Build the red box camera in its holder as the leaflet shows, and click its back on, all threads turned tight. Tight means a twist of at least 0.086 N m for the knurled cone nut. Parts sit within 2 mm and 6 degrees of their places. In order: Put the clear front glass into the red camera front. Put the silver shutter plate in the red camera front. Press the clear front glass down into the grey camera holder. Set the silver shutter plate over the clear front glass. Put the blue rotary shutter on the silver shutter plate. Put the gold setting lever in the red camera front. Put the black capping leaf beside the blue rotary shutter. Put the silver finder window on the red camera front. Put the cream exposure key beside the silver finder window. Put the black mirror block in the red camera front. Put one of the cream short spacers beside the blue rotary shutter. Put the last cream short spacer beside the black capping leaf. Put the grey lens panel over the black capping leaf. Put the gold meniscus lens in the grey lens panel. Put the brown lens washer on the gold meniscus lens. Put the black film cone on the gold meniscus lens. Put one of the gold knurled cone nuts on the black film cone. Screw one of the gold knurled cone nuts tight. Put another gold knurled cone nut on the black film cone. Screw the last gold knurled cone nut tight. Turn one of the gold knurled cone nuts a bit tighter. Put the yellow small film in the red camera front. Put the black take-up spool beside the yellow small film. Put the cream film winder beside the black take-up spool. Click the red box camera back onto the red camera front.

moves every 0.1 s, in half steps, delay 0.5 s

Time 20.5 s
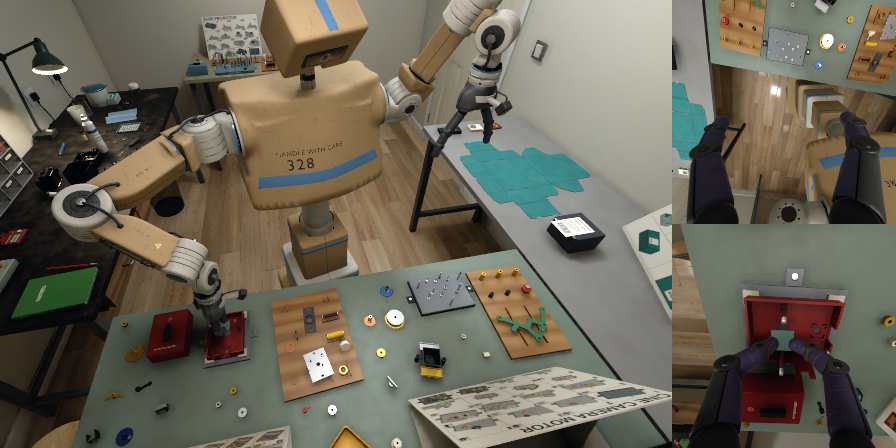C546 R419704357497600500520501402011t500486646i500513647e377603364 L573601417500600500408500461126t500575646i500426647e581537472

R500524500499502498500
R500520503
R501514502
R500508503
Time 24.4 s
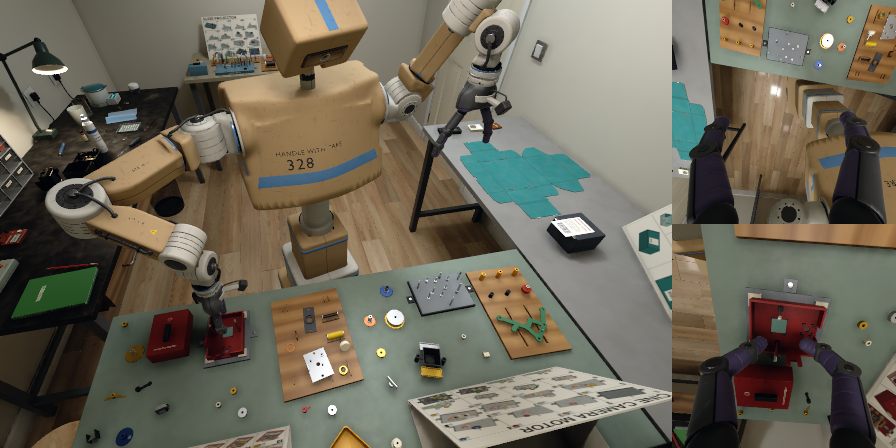C546 R423694355498600499531500405045t500468646i500530647e378600363 L573601417500600500408500461126t500575646i500426647e581536472

R604500466490418503500e605494492
R605502468490418503500e605494499
R603510467490420503500e602502504
R595518471491424505500e598510512
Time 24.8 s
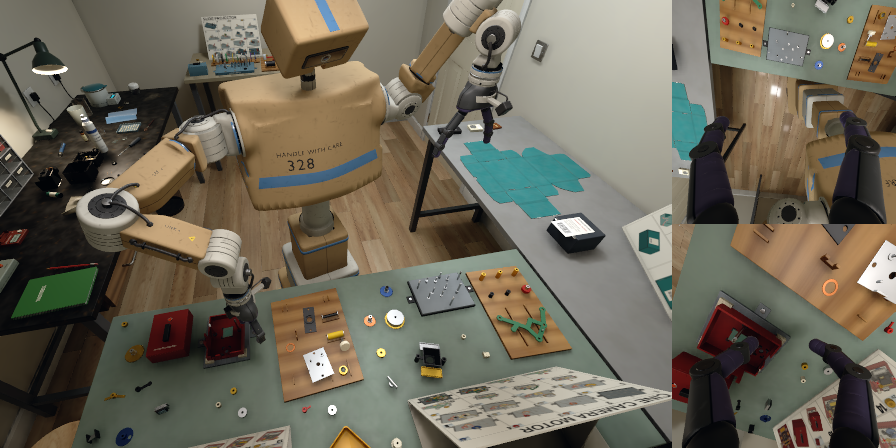C546 R444695348500600495577497436059t500462646i500538647e398600354 L573601417500600500408500461126t500575646i500426647e581537472

R573520476491442505500e582512515
R550516482493460504500
R522508492496480501500
hold
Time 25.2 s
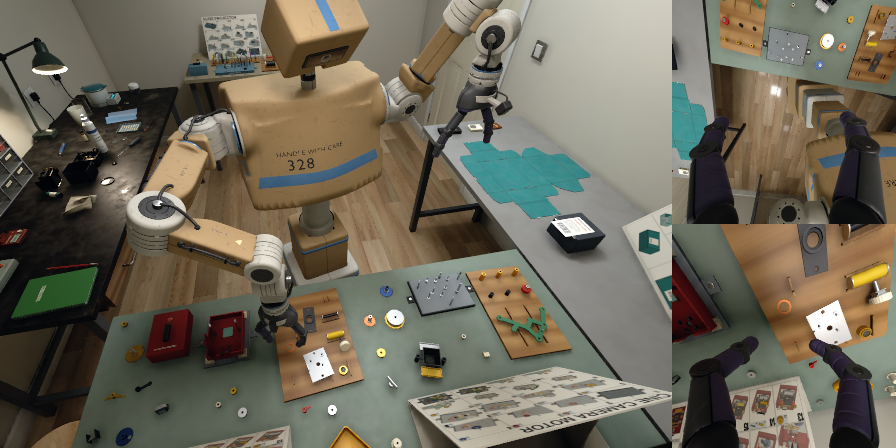C546 R467695340502599490600497492060t500462646i500538647e420599352 L573601417500600500408500461126t500575646i500426647e581536472

R496498501499498498500
R496498501
hold
hold
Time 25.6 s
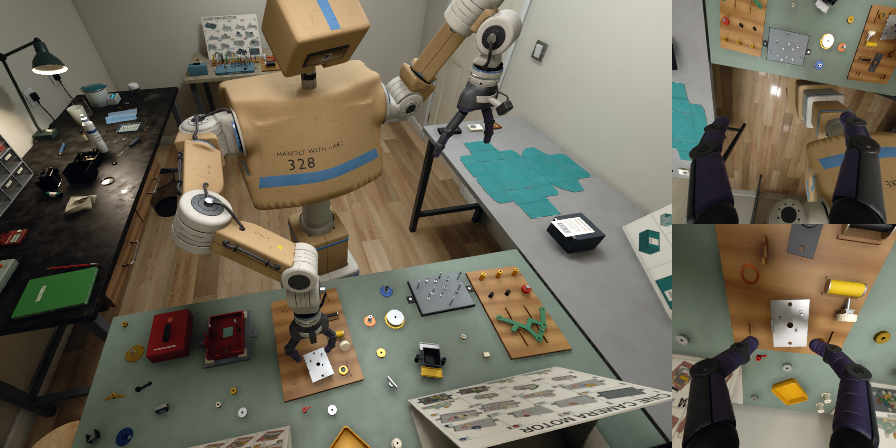C546 R483700334503599486594502535060t500462646i500538647e437600355 L573601417500600500408500461126t500575646i500426647e582536472

hold
R497498503
R494498502
hold
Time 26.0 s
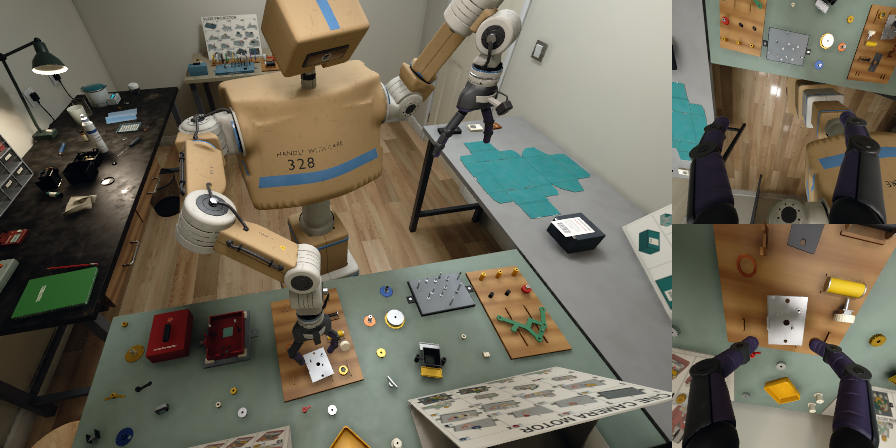C546 R484700334504599485592502538060t500462646i500538647e437601355 L573601417500600500408500461126t500575646i500426647e582536472

hold
R498498501
hold
R497506503
R497524503
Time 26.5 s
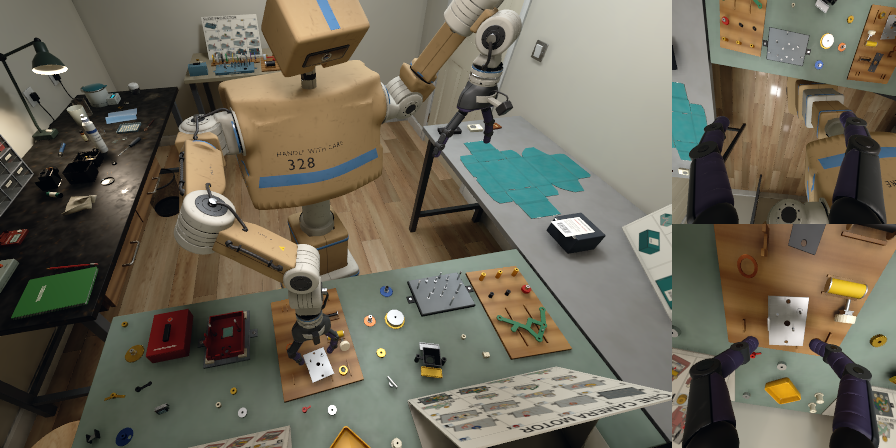C546 R484700334504599485592502538060t500462646i500538647e437601355 L573601417500600500408500461126t500575646i500426647e582536472

R497538503
R498542501
R498538501
R500530503
R497518503
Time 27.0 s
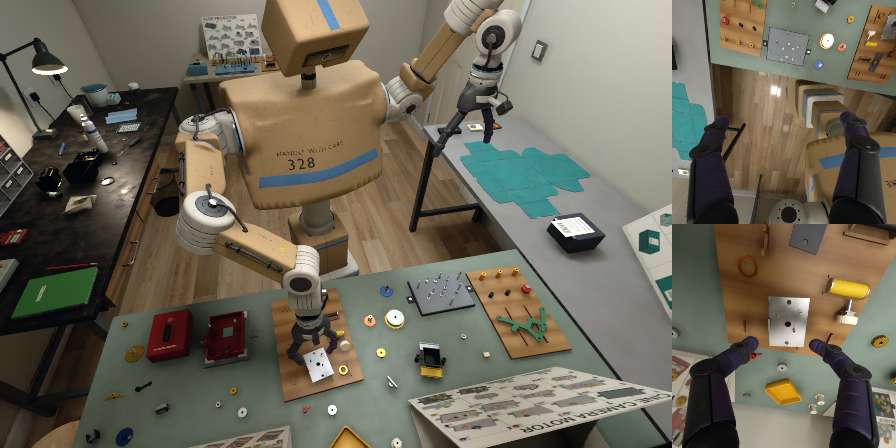C546 R484702334504599485592502538060t500462646i500538647e437601355 L573601417500600500408500461126t500575646i500426647e582536472

R497506503
hold
hold
Rt500505500i500495500
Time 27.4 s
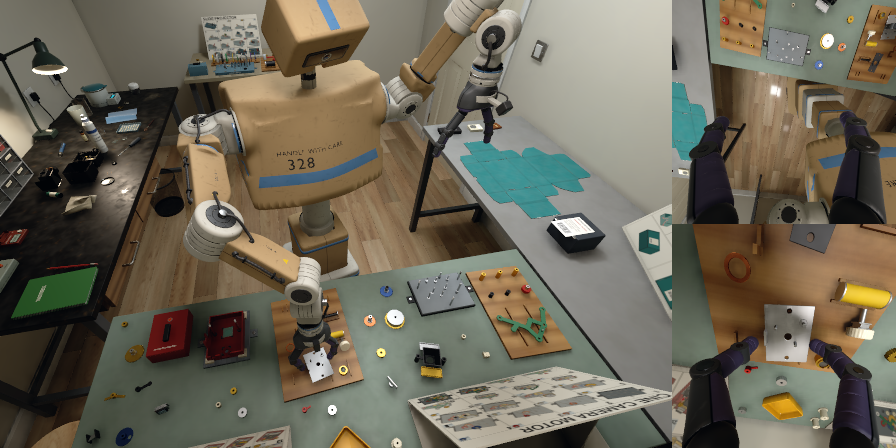C546 R484711334504599485592502538060t500462646i500538647e439608356 L573601417500600500408500461126t500575646i500426647e582536472

hold
Rt500505500i500495500
Rt500501500i500495500
Ri500495500
Ri500495500
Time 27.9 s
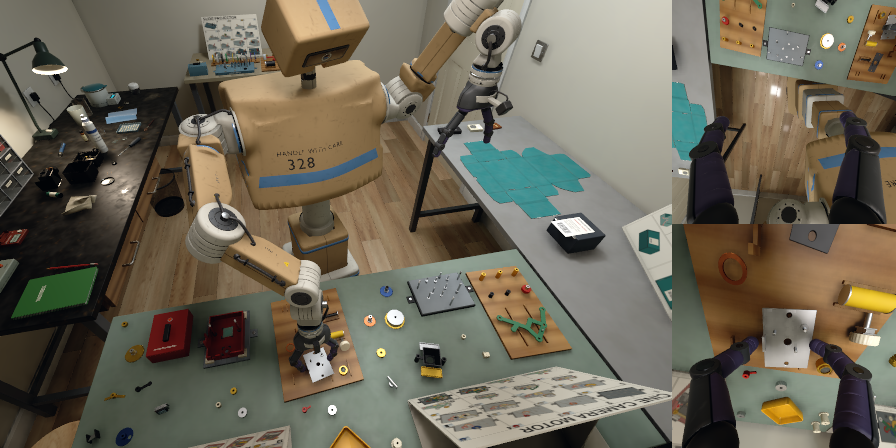C546 R484712334504599485592502538060t500462646i500538647e439610356 L573601417500600500408500461126t500575646i500426647e582536472

Ri500495500
Ri500495500
Ri500495500
Ri500499500
Rt500509498i500487497
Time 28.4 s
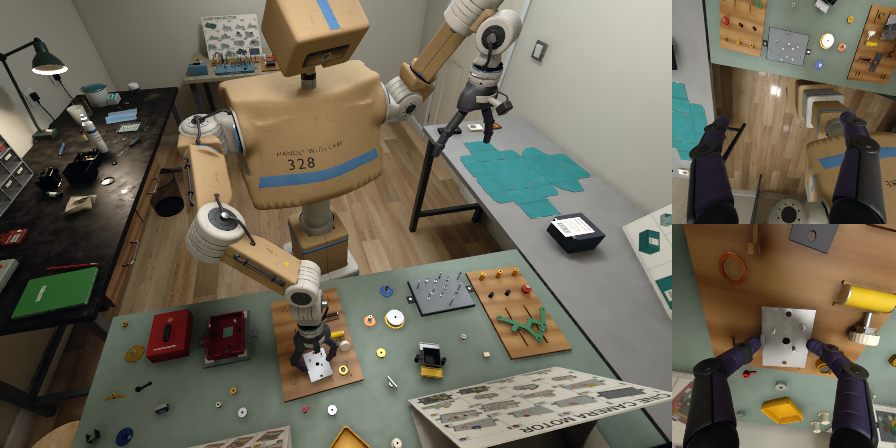C546 R484712334504599485592502538052t500465646i500534647e439610356 L573601417500600500408500461126t500575646i500426647e582536472

Rt500518496i500475493
Rt500524493i500466488
hold
Ri500465487
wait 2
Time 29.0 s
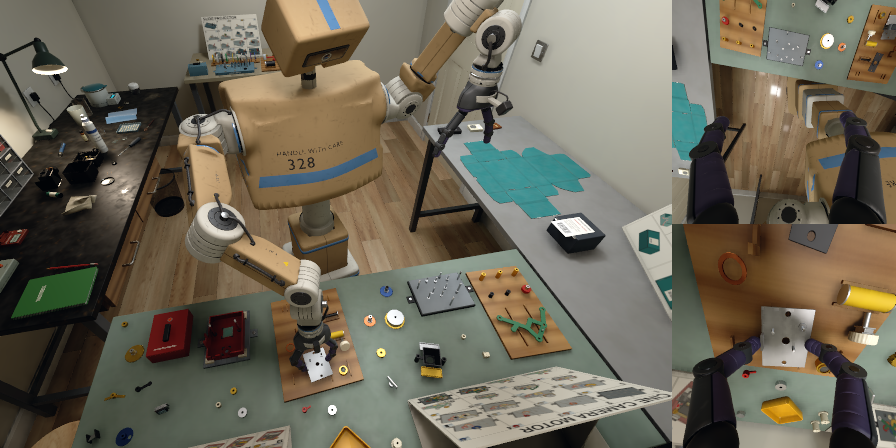C546 R484712334504599485592502538050t500466646i500532647e439610356 L573601417500600500408500461126t500575646i500426647e582536472

R498494501
R498488501
R498476501
R497464503
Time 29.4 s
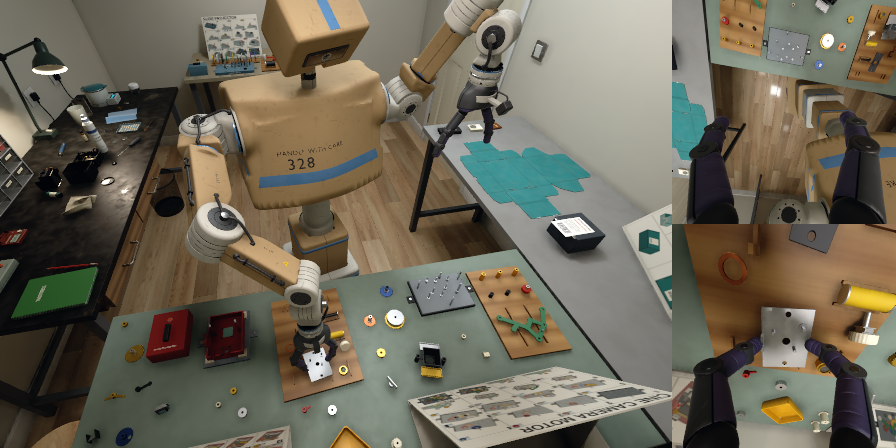C546 R484712334504599485592501538048t500468645i500533647e439609356 L573601417500600500408500461126t500575646i500426647e582536472

R497462503
R500466503
R497480503
R498490501
hold
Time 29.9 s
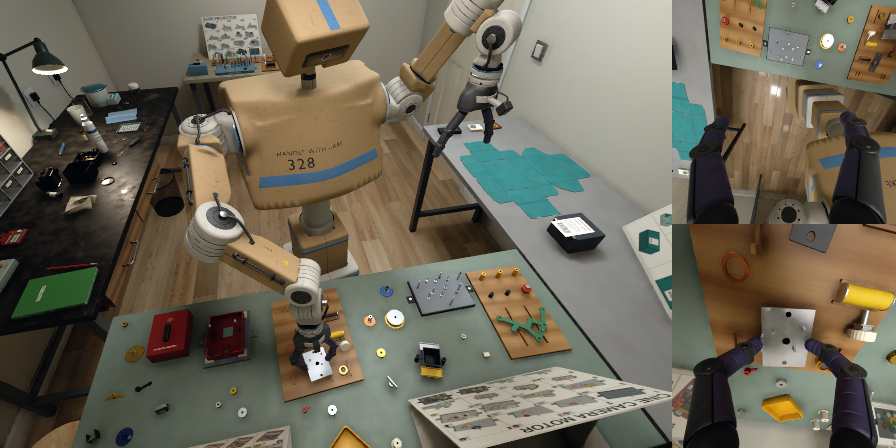C546 R484710334504599485592502538048t500468645i500533647e439608356 L573601417500600500408500461126t500575646i500426647e582536472

hold
R487480506501492502500
R470462511503482503500
R441454520504466505500e445452486
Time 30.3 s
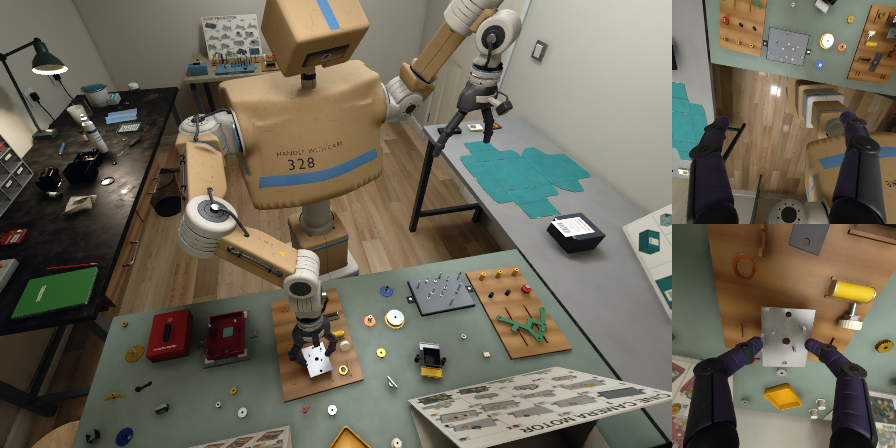C546 R484704334504599485592502538048t500468645i500533647e437604355 L573601417500600500408500461126t500575646i500426647e582536472

R414458527506450508500e422448487
R394474535508440509500e407468491
R387490539509434508500e399486497
R382498540509430508500e392500504
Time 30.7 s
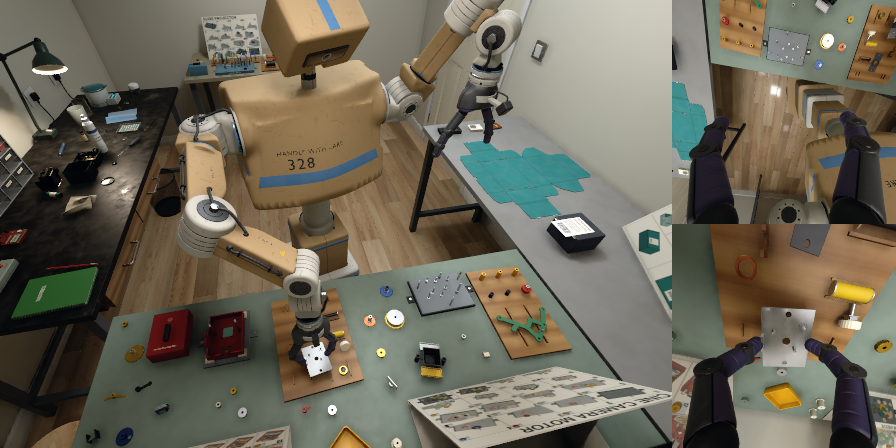C546 R483702334504599486592502540048t500468645i500533647e436603355 L573601417500600500408500461126t500575646i500426647e582536472

R384498539511430507500e391508512
R381498541511428507500e390508521
R387498539509430505500e392512529
R391498538510432502500e400518539
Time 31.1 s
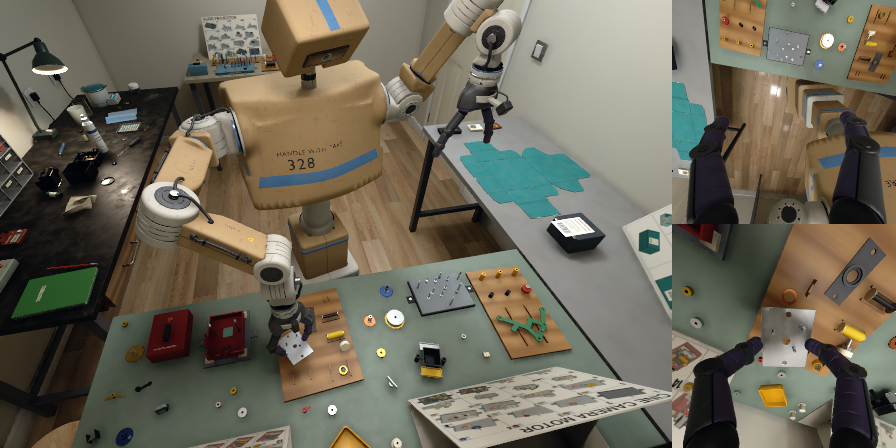C546 R467695339504599490573504568048t500468645i500533647e421594352 L573601417500600500408500461126t500575646i500426647e581536472

R398500537510436502500e408520542
R420502529508450501500e434512536
R446504519506466501500t500521494i500464486
R475502510503484500500
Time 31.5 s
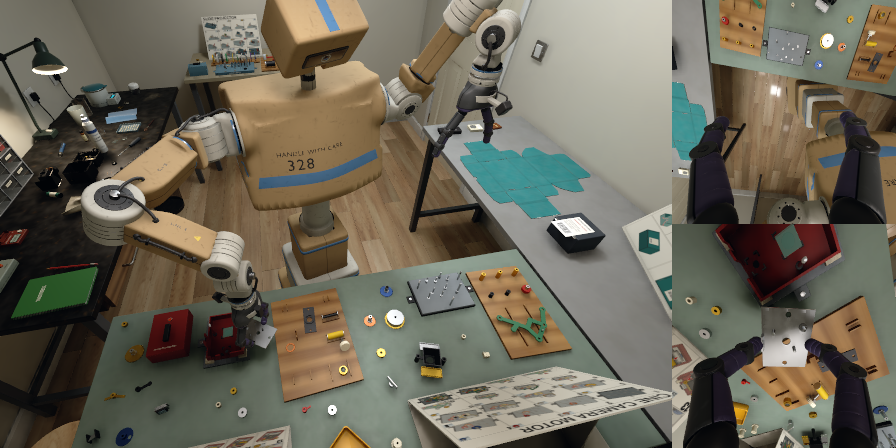C546 R442695348503600498530501595048t500468645i500533647e396594355 L573601417500600500408500461126t500575646i500426647e581537472

R494498505501494502500
hold
hold
hold
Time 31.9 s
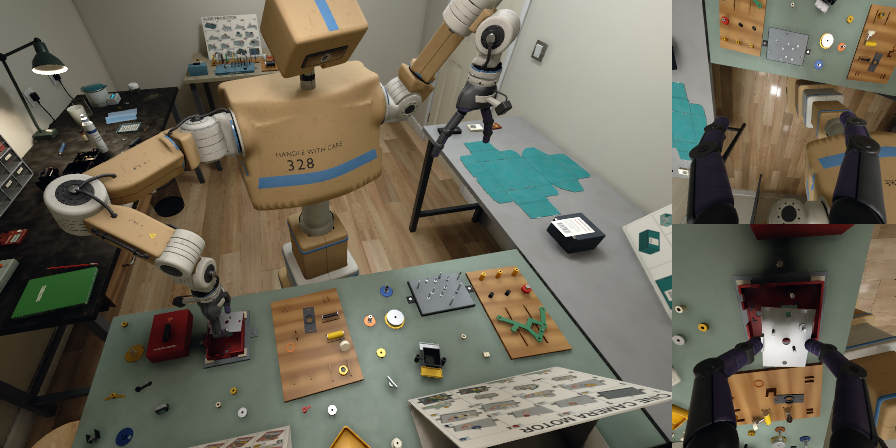C546 R422695355502600505486496599048t500468645i500533647e377598364 L573601417500600500408500461126t500575646i500426647e581537472

hold
R501496502
R504496502
hold
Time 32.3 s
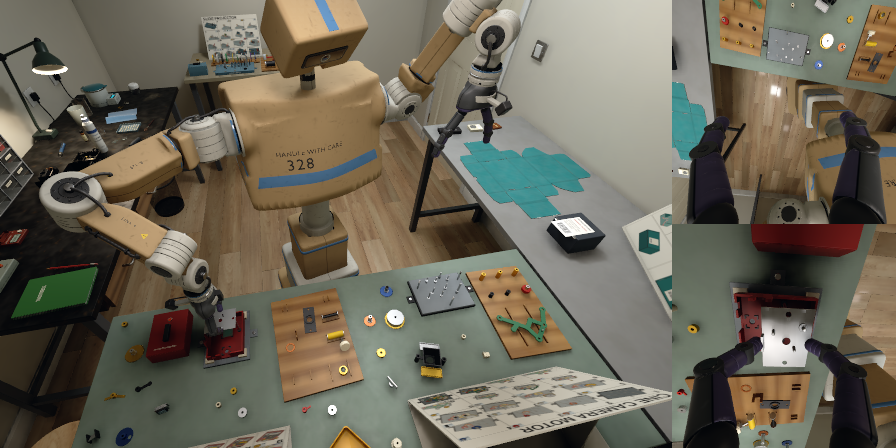C546 R418696356501600506478494597048t500468645i500533647e374598366 L573601417500600500408500461126t500575646i500426647e581537472

hold
hold
R500504503497500500500
R501512504496502498500
R501512504
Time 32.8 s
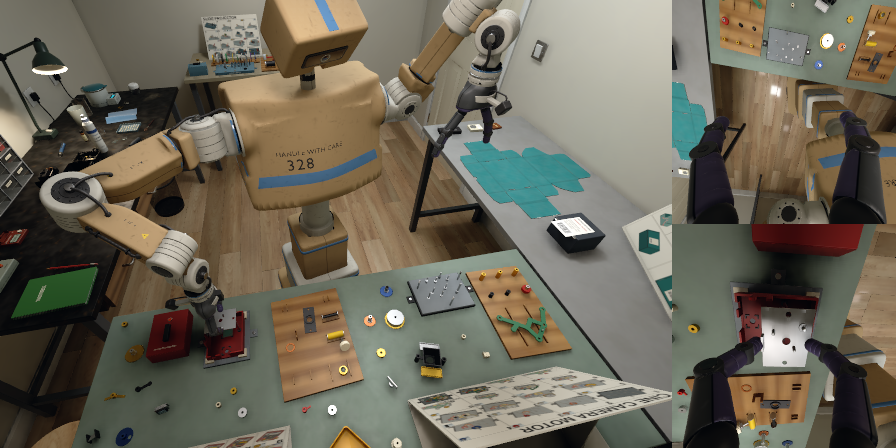C546 R419696356501600506478494597048t500468645i500533647e375598365 L573601417500600500408500461126t500575646i500426647e581537472

R501508502
hold
hold
hold
R500504503
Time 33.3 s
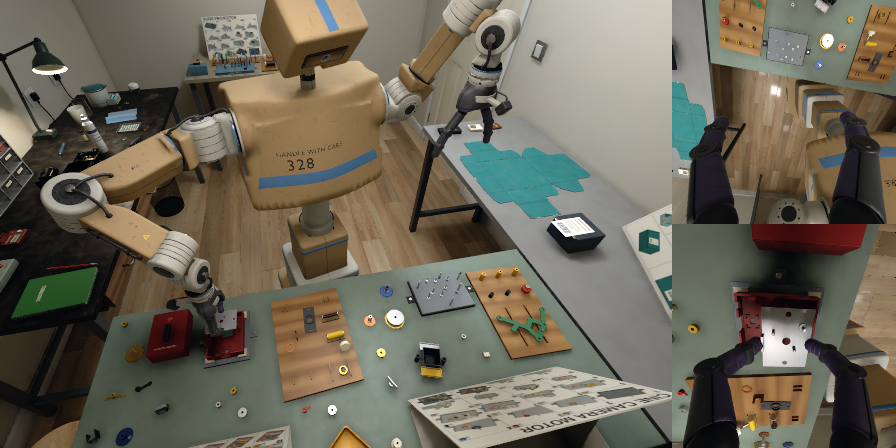C546 R419697356501600505479495598048t500468645i500533647e375599365 L573601417500600500408500461126t500575646i500426647e581537472

R500510503
R500510503
R501506502
hold
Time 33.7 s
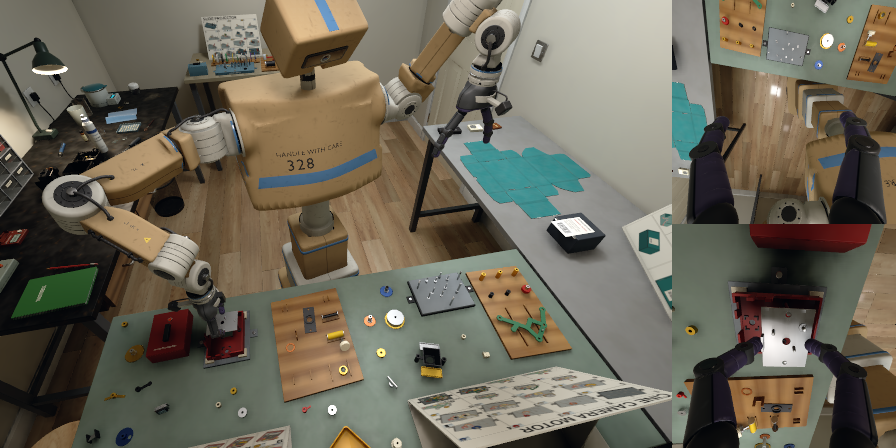C546 R419699356501600505479496598048t500468645i500533647e375599365 L573601417500600500408500461126t500575646i500426647e581537472

hold
hold
R500510503
R500524503
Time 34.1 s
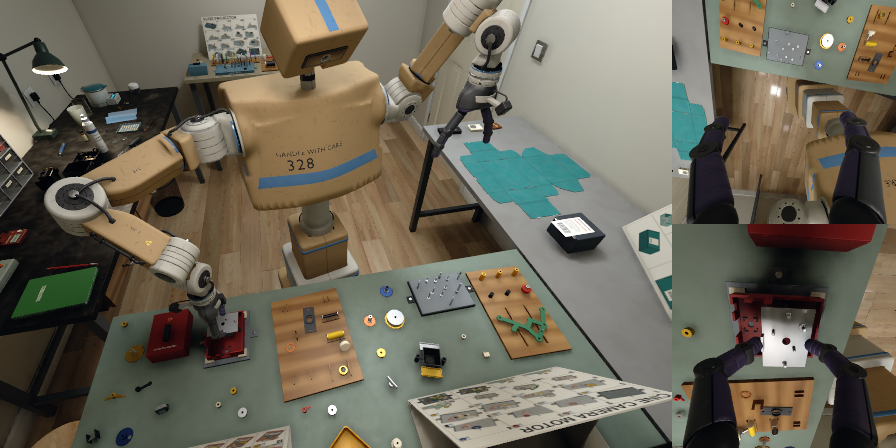C546 R419701356502600505479496598048t500468645i500533647e375600365 L573601417500600500408500461126t500575646i500426647e581537472

R501530502e506528498
R500532503e506526498
R500530503
R501524504
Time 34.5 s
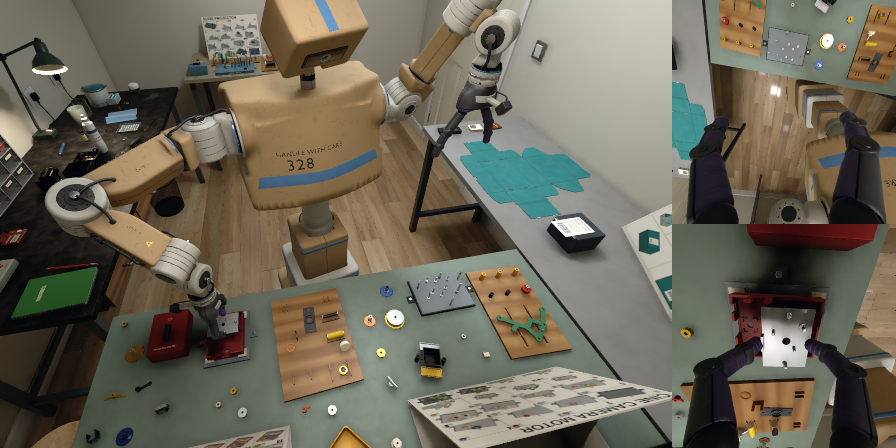C546 R419701356502600505479496598048t500468645i500533647e375601365 L573601417500600500408500461126t500575646i500426647e581537472

R501518502
R501510502
hold
hold
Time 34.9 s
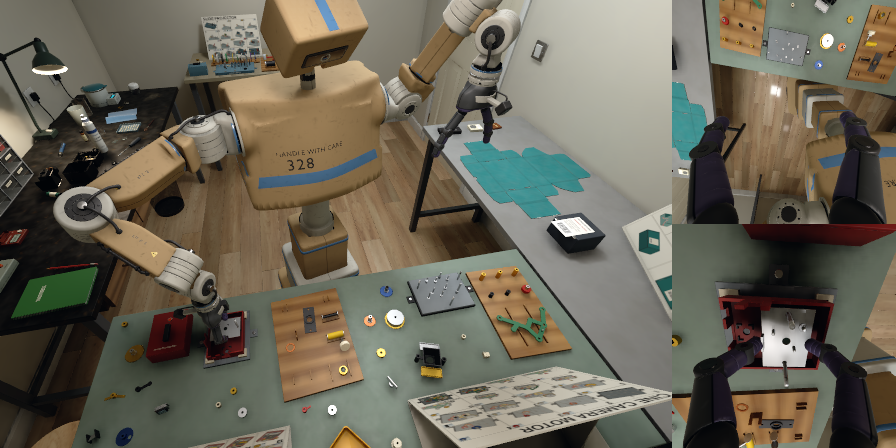C546 R419709356501600505479495598048t500468645i500533647e377605364 L573601417500600500408500461126t500575646i500426647e581537472

Rt500516497i500472491
Rt500505499i500490498
Rt500499500i500501500
Rt500497500i500503500
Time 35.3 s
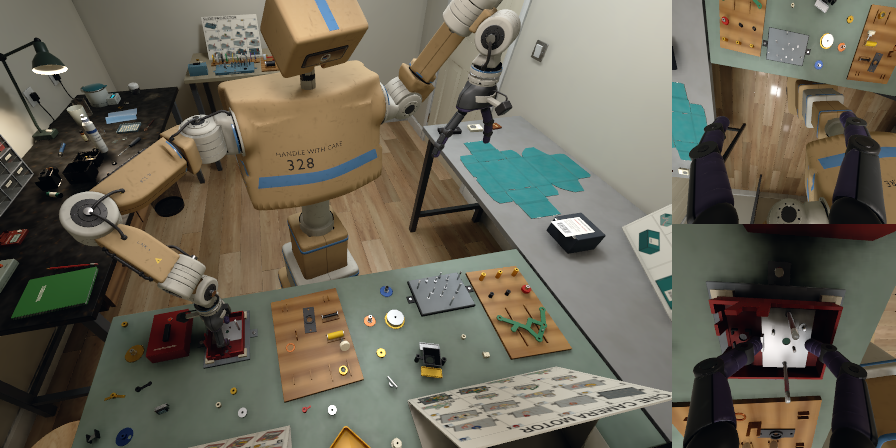C546 R419712356501600505479495598048t500468645i500533647e378607364 L573601417500600500408500461126t500575646i500426647e581537472

Rt500496500i500504500
Rt500497500
R500498503i500503500
Ri500504500
hold
Ri500505500
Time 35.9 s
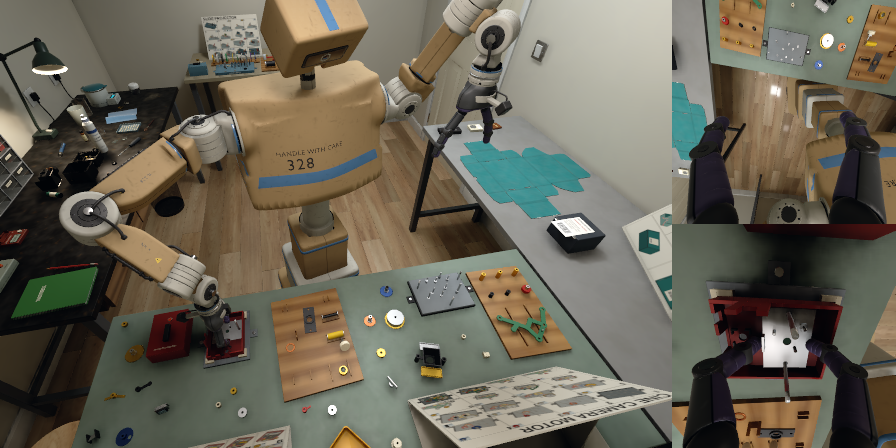C546 R419712356502600505479496598052t500465646i500534647e378607364 L573601417500600500408500461126t500575646i500426647e581537472

Rt500498500
Ri500506500
Rt500497500
hold
Ri500506500
R500496503t500496501
R500484503i500507501
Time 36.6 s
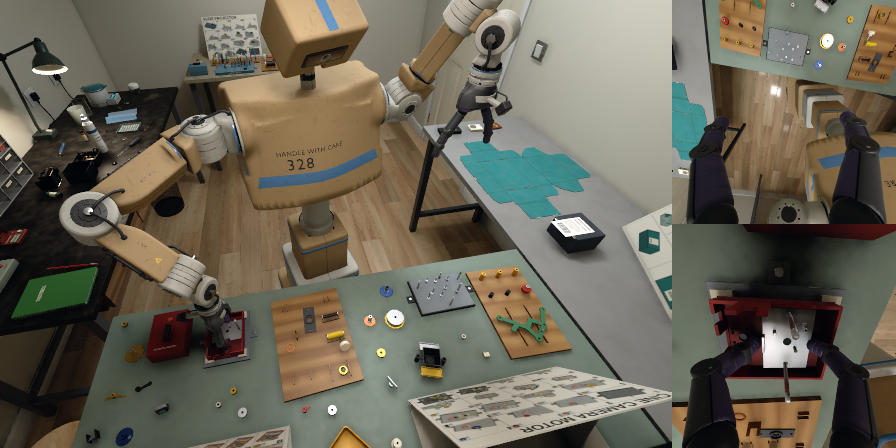C546 R419713356502600505479496598054t500465645i500535647e378607364 L573601417500600500408500461126t500575646i500426647e581537472

R500466503
R501442502t500499500
R501422502t500501500i500499500
R500426503i500496499
R501442502
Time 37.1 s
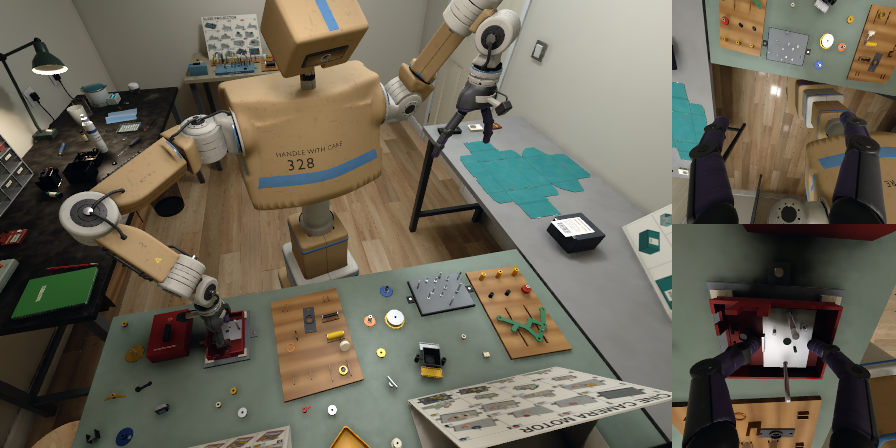C546 R419712356501600505479495598056t500464645i500536647e378607364 L573601417500600500408500461126t500575646i500426647e581537472

R501466502i500497499
hold
Ri500499500
hold
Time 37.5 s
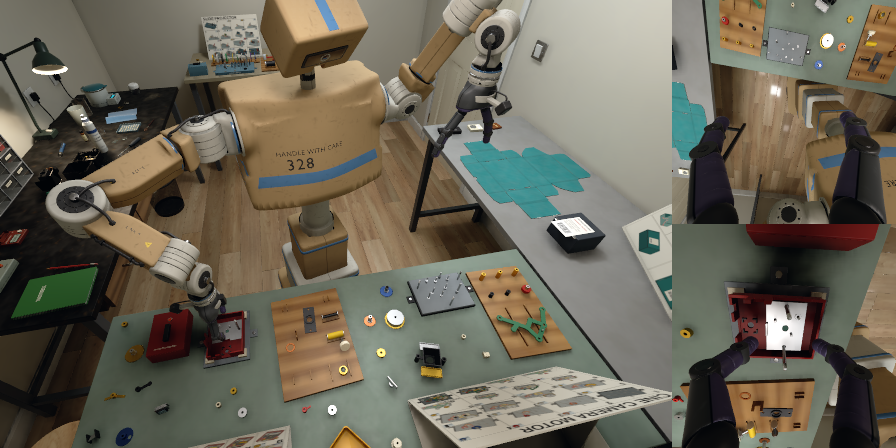C546 R419700356502600504479496598063t500462646i500541648e374602366 L573601417500600500408500461126t500575646i500426647e581537472

R500500503
R500516503497500503500
R503536503494502502500
R503548503493504501500
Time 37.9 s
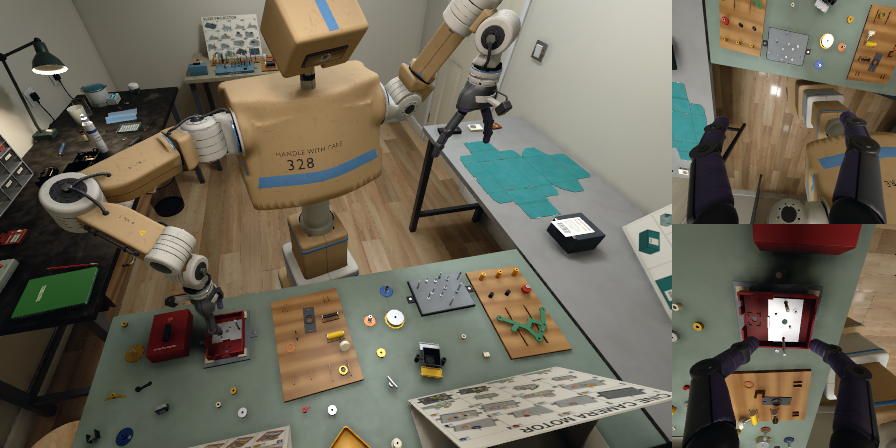C546 R419694356502600505479496598059t500462646i500538646e373599367 L573601417500600500408500461126t500575646i500426647e581537472

R500550503493504501500
R500548503
R500544503e516520492
R500532503e511512494
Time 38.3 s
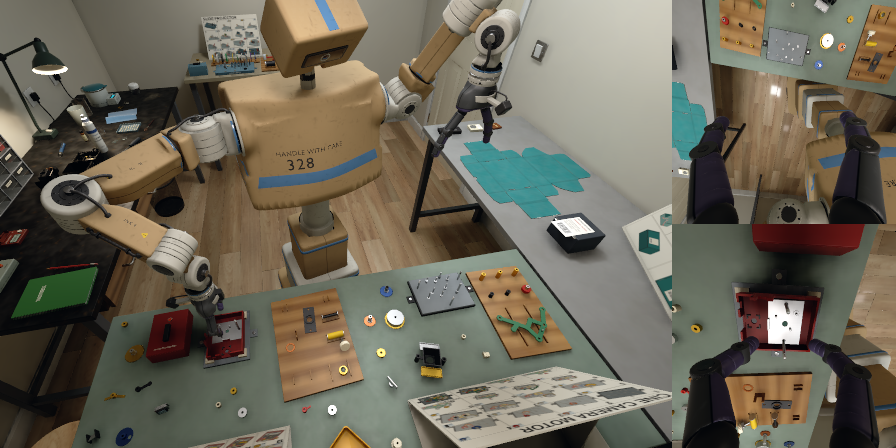C546 R419697356500600504479497598058t500462646i500537647e373600366 L573601417500600500408500461126t500575646i500426647e581537472

R501520502
R501508502
hold
hold
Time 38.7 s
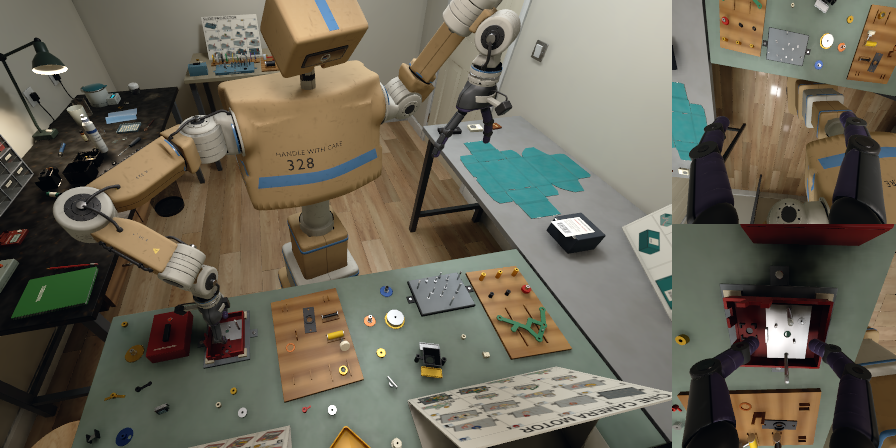C546 R419708356500600500481500598058t500462646i500537647e376606365 L573601417500600500408500461126t500575646i500426647e581537472

Rt500505500i500495500
hold
Rt500505500i500495500
Rt500505500i500501500
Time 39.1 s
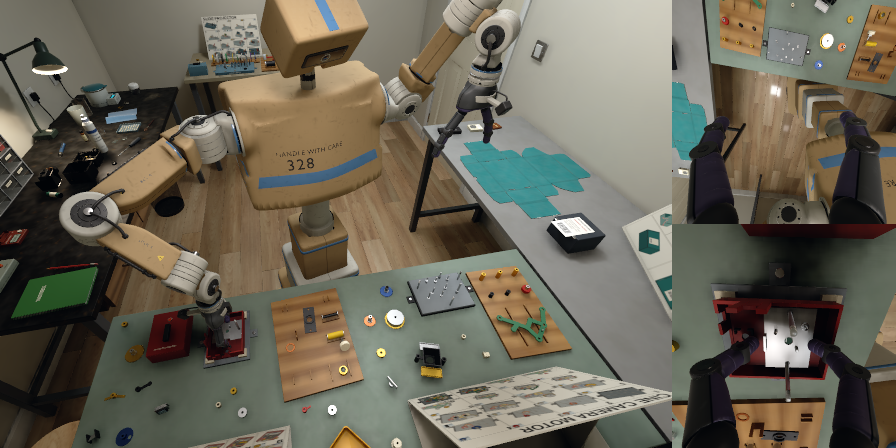C546 R419712356500600500481500598057t500462646i500536646e378608364 L573601417500600500408500461126t500575646i500426647e581537472

Rt500505499i500493499
Rt500512497i500480495
Rt500520494i500467489
Rt500521494i500465488
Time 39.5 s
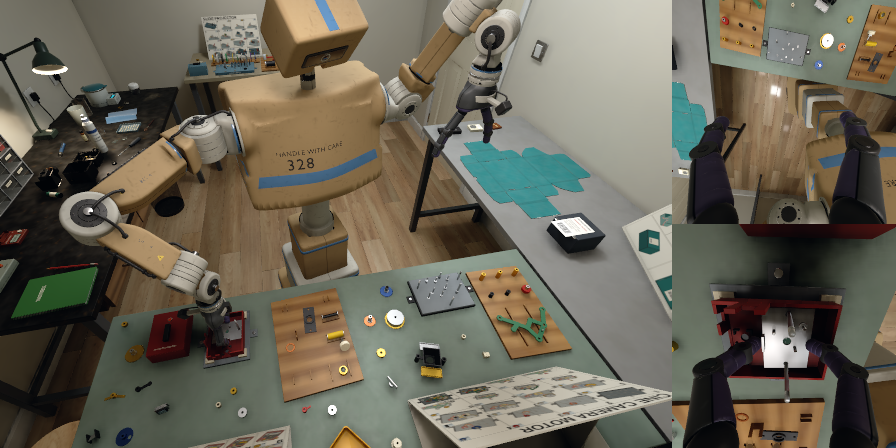C546 R419712356500600500481500598051t500466646i500533647e378608364 L573601417500600500408500461126t500575646i500426647e581537472

Ri500464487
Rt500521494
hold
hold
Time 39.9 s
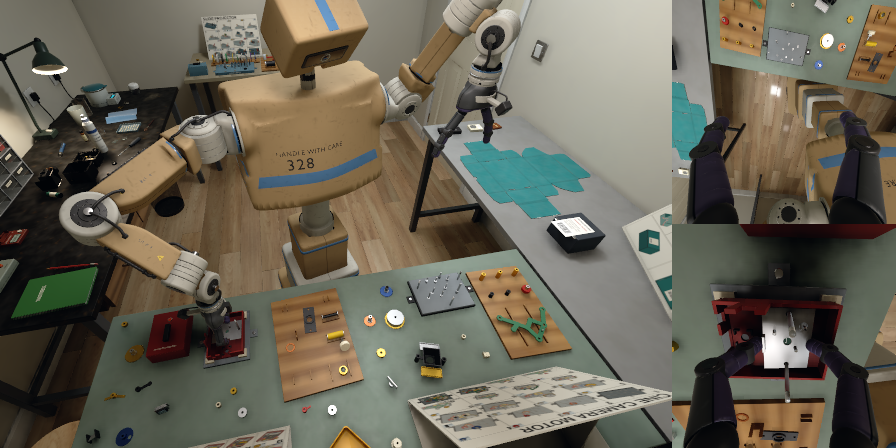C546 R419712356500600500481500598049t500469646i500534647e378608364 L573601417500600500408500461126t500575646i500426647e581537472

R500490503
R500484503
hold
R501494502
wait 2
R501486502
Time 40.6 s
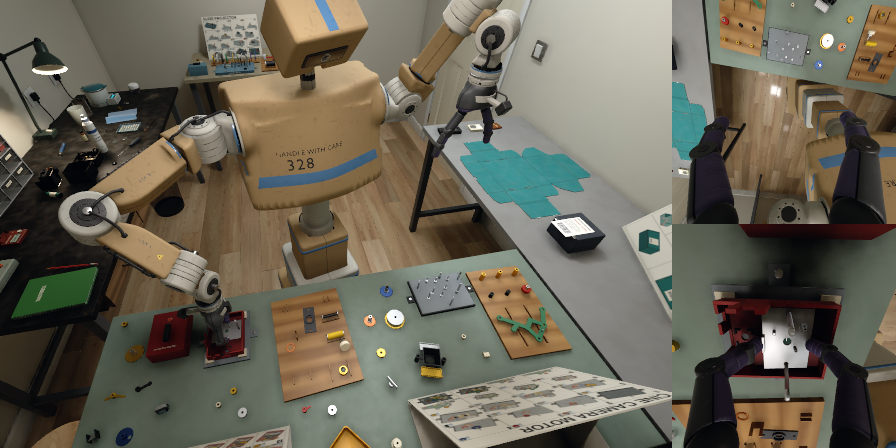C546 R419711356500600500481500598048t500469646i500534647e377607364 L573601417500600500408500461126t500575646i500426647e581537472

R501474502
R500468503
R500468503
R500468503
R501468504
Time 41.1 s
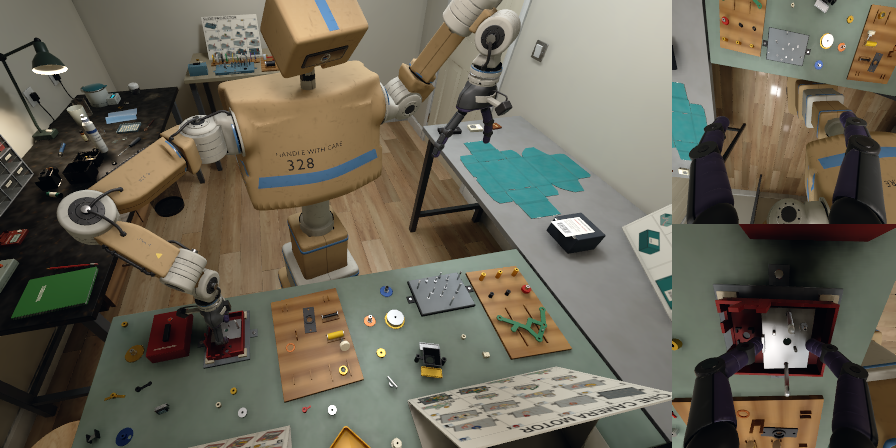C546 R419710356500600500481500598048t500469646i500534647e377607364 L573601417500600500408500461126t500575646i500426647e581537472

R501468502
R501468502
R500470503
R500472503
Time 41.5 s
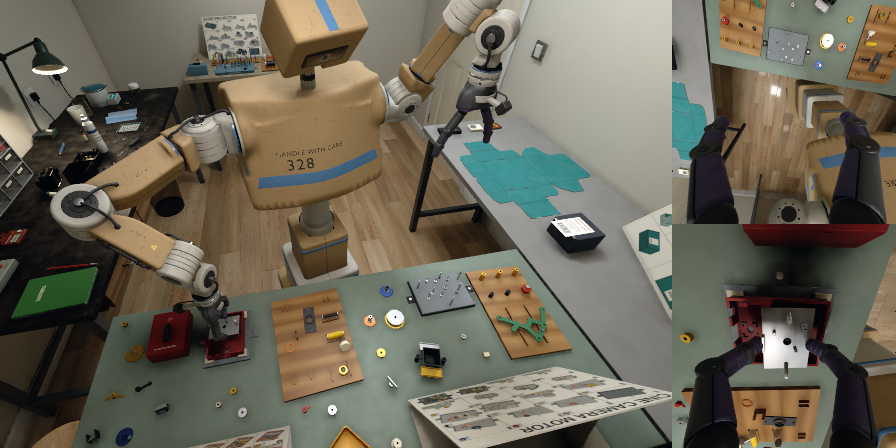C546 R419704356500600500481500598048t500469646i500534647e375604365 L573601417500600500408500461126t500575646i500426647e581537472

R501482502
hold
hold
hold
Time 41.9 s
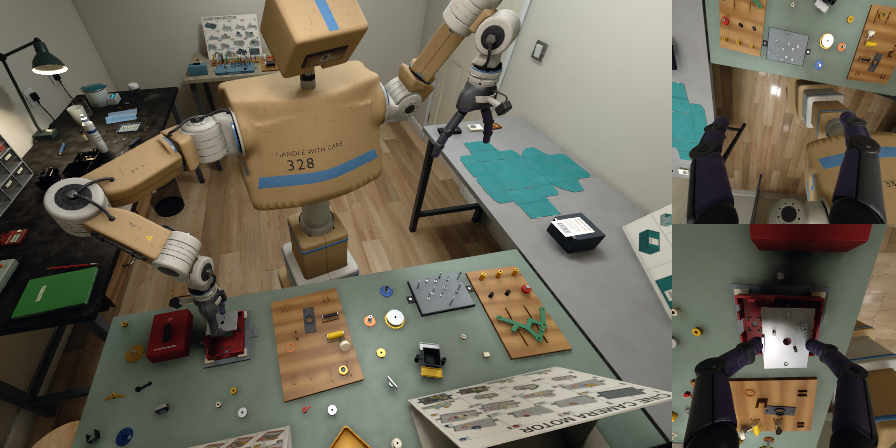C546 R419698356500600500481500598048t500469646i500533647e374602366 L573601417500600500408500461126t500575646i500426647e581537472

R514492489
R530488473
R552490450e558488463
R566494433e575490456
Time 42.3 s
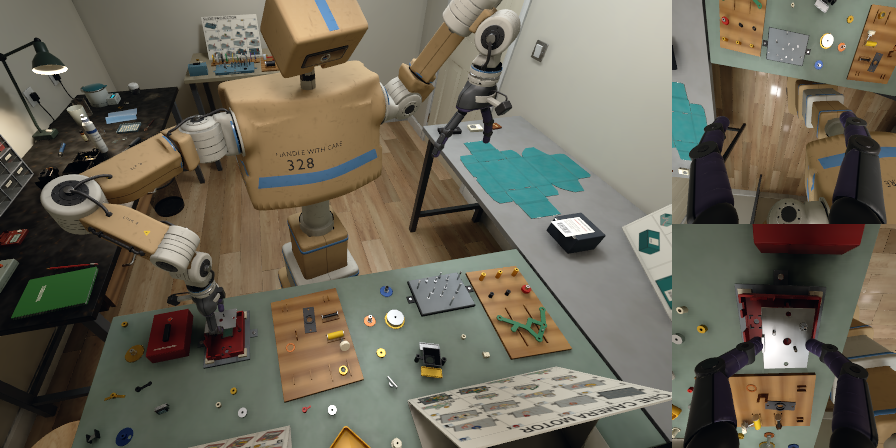C546 R419696356500600500481500598048t500469646i500533647e373600366 L573601417500600500408500461126t500575646i500426647e581537472

R576496422e589494457
R577498421
R575502425
R564512437
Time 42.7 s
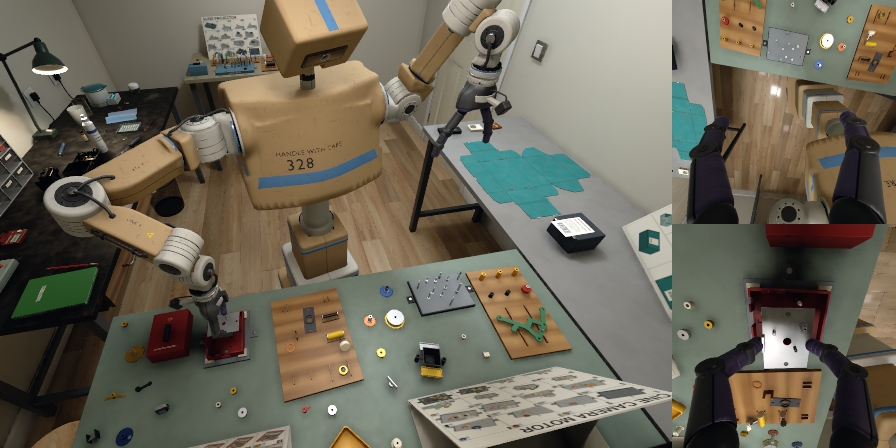C546 R423695352500600500481500598048t500469646i500534647e376600364 L573601417500600500408500461126t500575646i500426647e581537472

R541532461
R514552486
R499560498
R497558503
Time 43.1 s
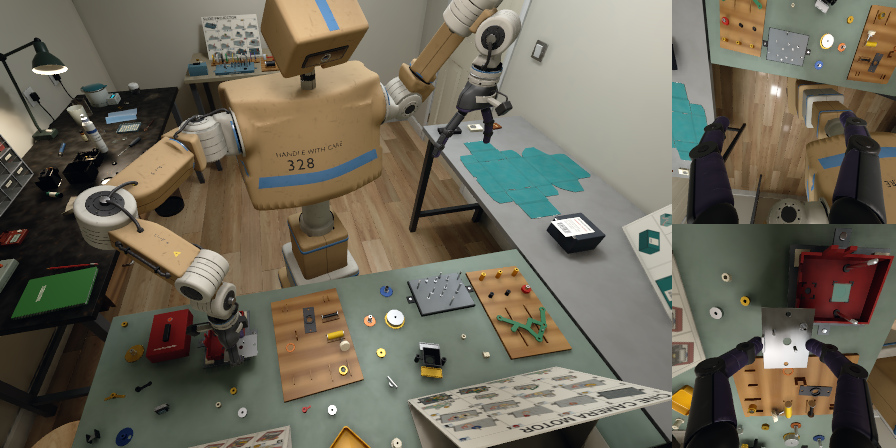C546 R439695335500600501481499598048t500469646i500533647e394598356 L573601417500600500408500461126t500575646i500426647e581536472

R498552504
R500542503
R498526501
R497514503
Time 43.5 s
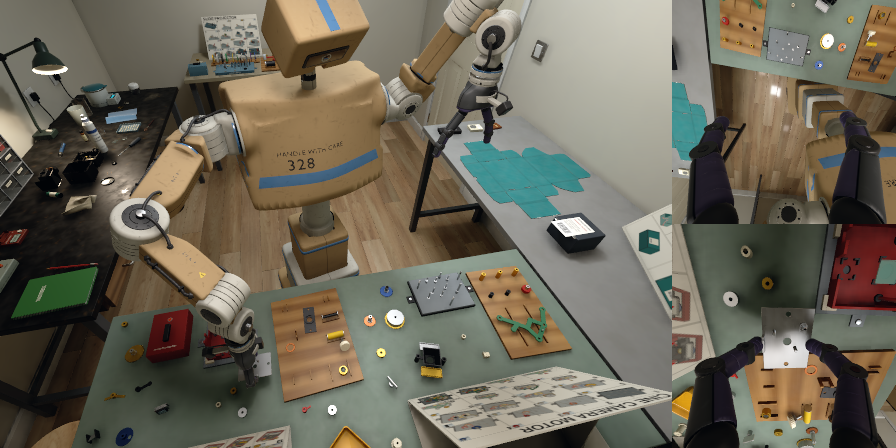C546 R446703327500600501481499598048t500469646i500533647e407603353 L573601417500600500408500461126t500575646i500426647e581537472

R498506504
R500504503
hold
hold
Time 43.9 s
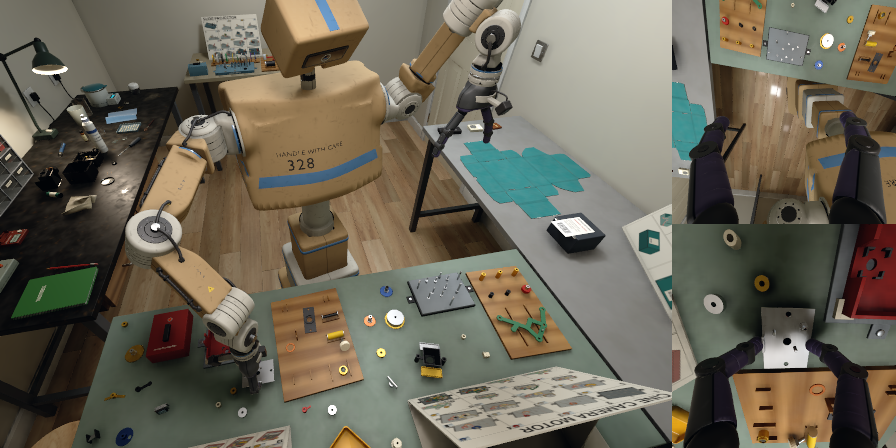C546 R446714327500600500481500598048t500469646i500533647e410611353 L573601417500600500408500461126t500575646i500426647e581537472

R500498503
hold
hold
hold
